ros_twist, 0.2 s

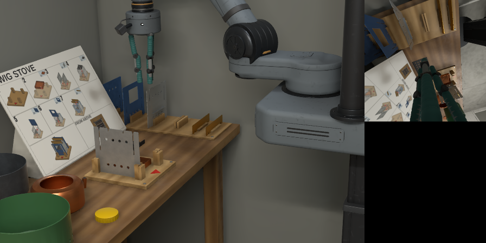R 591 -135 181, -1 1 -100, -91 -41 0, 25. Base. Camera -261 1404 638, 41 -85 -32, -91 -42 -3

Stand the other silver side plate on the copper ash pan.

twist: {linear: {x: 0.049, y: -0.193, z: -0.013}, angular: {x: -0.03, y: 0.00, z: -0.68}}
gripper: {position: 0.025}
cmd_vel: {linear: {x: 0.000, y: 0.000}, angular: {z: 0.00}}
